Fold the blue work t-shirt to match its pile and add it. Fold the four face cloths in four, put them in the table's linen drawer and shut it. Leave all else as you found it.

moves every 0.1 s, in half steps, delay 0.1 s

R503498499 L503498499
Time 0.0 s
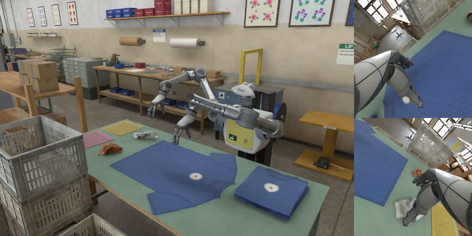C520 R461652693500600500426500432104t509490633i525612635m507613635r489613631e545591764 L503658594500600500574500568104t509510633i525388635m507387635r489387631e588613554

E509498
E533494
E568488
E602482
E626478
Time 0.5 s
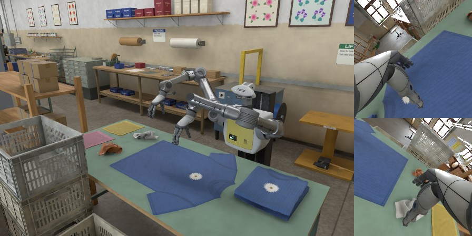C520 R461653693500600500426500432104t509490633i525612635m507613635r489613631e545591764 L502658594500600500574500568104t509510633i525388635m507387635r489387631e588613554

E635476
E628478
E605482
E570488
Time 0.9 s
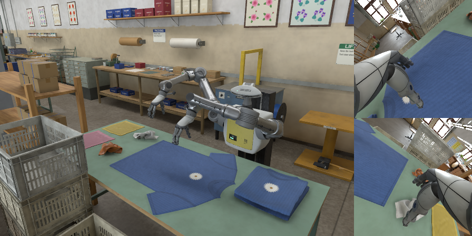C520 R461653693500600500426500432104t509490633i525612635m507613635r489613631e545591764 L502658594500600500574500568104t509510633i525388635m507387635r489387631e588613554

hold
hold
hold
hold
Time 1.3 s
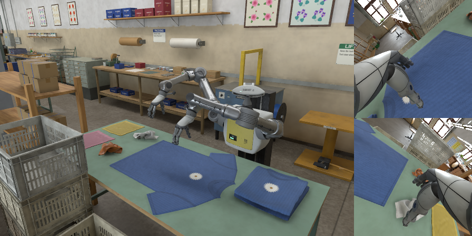C520 R461653693500600500426500432104t509490633i525612635m507613635r489613631e545591764 L502658594500600500574500568104t509510633i525388635m507387635r489387631e588613554

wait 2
E499500
E489500
E466500
E435500
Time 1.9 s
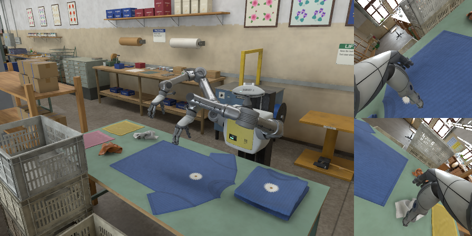C520 R461653693500600500426500432104t509490633i525612635m507613635r489613631e545591764 L502658594500600500574500568104t509510633i525388635m507387635r489387631e588613554

E402500
E373500
E351500
E338500
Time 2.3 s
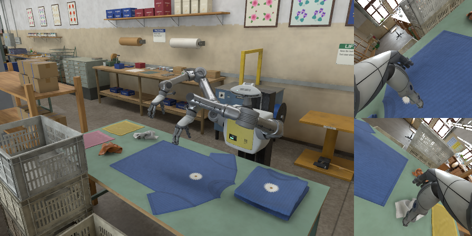C520 R461653693500600500426500432104t509490633i525612635m507613635r489613631e545591764 L502658594500600500574500568104t509510633i525388635m507387635r489387631e588613554

E336500
E344500
E361500
E388500
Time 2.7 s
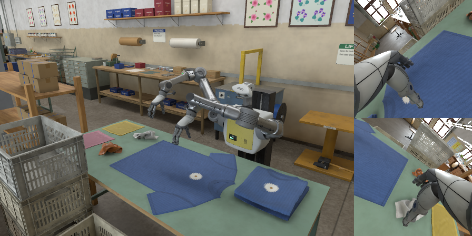C520 R461653693500600500426500432104t509490633i525612635m507613635r489613631e545591764 L502658594500600500574500568104t509510633i525388635m507387635r489387631e588613554

L504498501 E421500
hold
hold
hold
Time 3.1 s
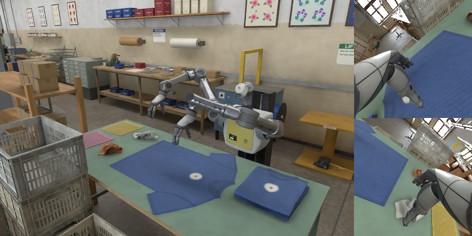C520 R461653693500600500426500432104t509490633i525612635m507613635r489613631e545591764 L503658594500600500574500568104t509510633i525388635m507387635r489387631e588613554

hold
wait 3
R504496501 L502496500
R504488501e496492501 L502490500e498494500
R504476501e496480499 L504478499e498482500
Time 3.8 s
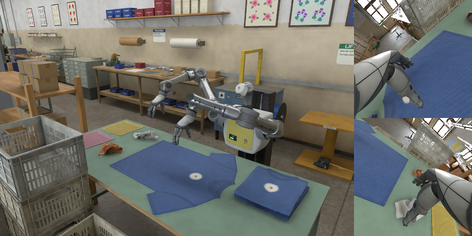C520 R461652693500600500426500432104t509490633i525612635m507613635r489613631e545591764 L503658594500600500574500568104t509510633i525388635m507387635r489387631e588612554

R502464500e494466499 L504466499e498468500
R502456500e494460499 L504454499e498460502
R502444500e496456499 L502444502e499454504
R504446499e498456498 L502446502e499456504
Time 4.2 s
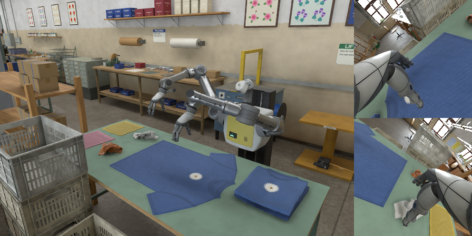C520 R461647693500600500426500432104t509490633i525612635m507613635r489613631e545585764 L503653594500600500574500568104t509510633i525388635m507387635r489387631e588606554

R504450499e496456499 L502452500e498458502
R504454499e494456499 L504456499e498458500
R502450500e496456499 L504452499e498456500
R502454500e496458499 L504454499e498458502
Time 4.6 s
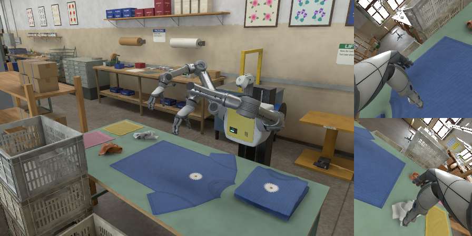C520 R461636693500600500426500432104t509490633i525612635m507613635r489613631e546575764 L502642594500600500574500568104t509510633i525388635m507387635r489387631e588597555

R502458502e494460499 L502456500e498462500
R504458501e494460501 L502458500e496460501
R504454499e494456501 L502454500e496458501
R504450499e496454499 L504452499e498456500
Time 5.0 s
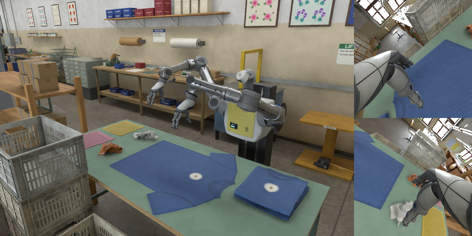C520 R461627693500600500426500432104t509490633i525612635m507613635r489613631e546567764 L502633594500600500574500568104t509510633i525388635m507387635r489387631e588588555

R504452499e494456499 L504454499e498456500
R504454499e494456499 L504454499e498456502
R502454500e494456499 L504452501e496458502
R502454500e494456499 L504454501e496460501
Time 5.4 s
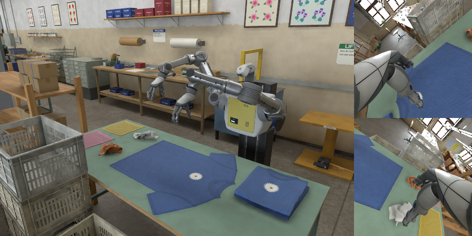C520 R461618693500600500426500432104t509490633i525612635m507613635r489613631e546557764 L502623594500600500574500568104t509510633i525388635m507387635r489387631e589578555

R504454499e494456499 L504456499e496458501
R504462499e494458501 L504462499e496460501
R504472501e492466501 L504472499e496470501
R504484501 L502486500e496486501
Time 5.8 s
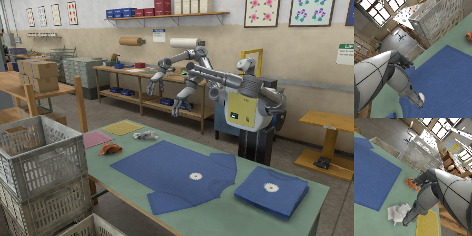C520 R461610693500600500426500432104t509490633i525612635m507613635r489613631e546548764 L503616594500600500574500568104t509510633i525388635m507387635r489387631e589570555

hold
hold
hold
hold
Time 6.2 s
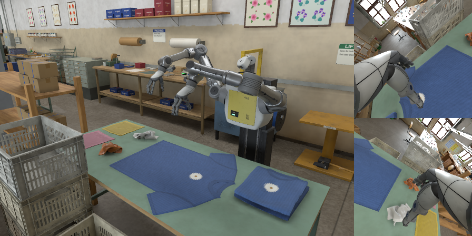C520 R461608693500600500426500432104t509490633i525612635m507613635r489613631e545546764 L502613594500600500574500568104t509510633i525388635m507387635r489387631e588568554

E504500
E522502
R502498500 E553504
E588507
E618509
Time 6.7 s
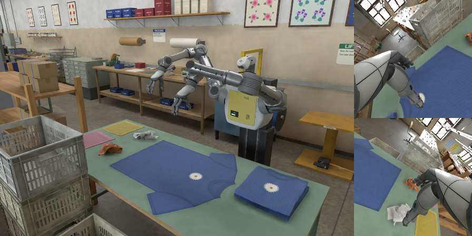C520 R461607693500600500426500432104t509490633i525612635m507613635r489613631e545546764 L502613594500600500574500568104t509510633i525388635m507387635r489387631e588568554

E634511
E634511
E617509
E585507
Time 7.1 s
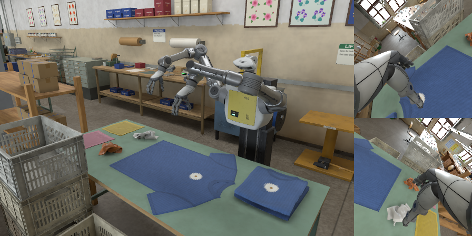C520 R461608693500600500426500432104t509490633i525612635m507613635r489613631e545546764 L502613594500600500574500568104t509510633i525388635m507387635r489387631e588568554

hold
hold
hold
hold
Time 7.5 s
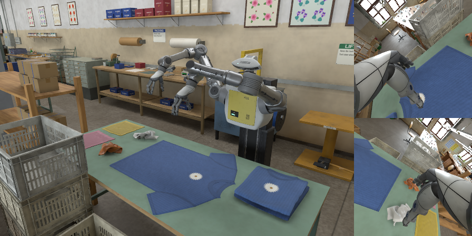C520 R461607693500600500426500432104t509490633i525612635m507613635r489613631e545546764 L502613594500600500574500568104t509510633i525388635m507387635r489387631e588568554

hold
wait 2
B500498501
B498489504
B495477508
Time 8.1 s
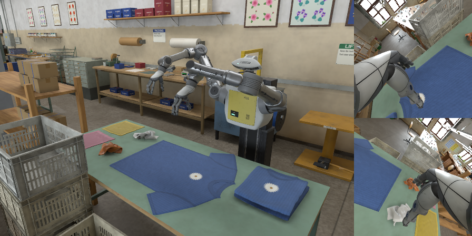C520 R461607693500600500426500432104t509490633i525612635m507613635r489613631e545546764 L502613594500600500574500568104t509510633i525388635m507387635r489387631e588568555

B493464512
B491453516
B490446518
B489443519
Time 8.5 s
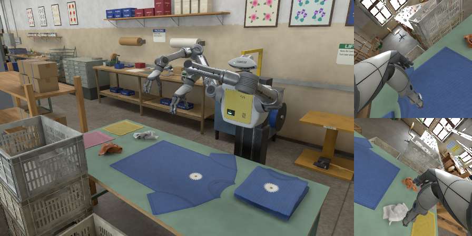C520 R453607698500600500428500430104t509490633i525612635m507613635r489613631e535546773 L498613601500600500571500570104t509510633i525388635m507387635r489387631e585567565

B490444519
B491448518
B492455516
B493465512
